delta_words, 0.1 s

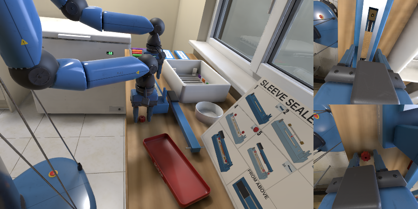R -6 458 594, 0 100 0, 97 0 26, 44. L 14 379 833, 0 100 0, 97 0 26, 64. Base. Camera 1255, 6 54 84, 99 -11 0

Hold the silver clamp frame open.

R right 0 tipaway 0 L down 5 tipaway 0 B500500500
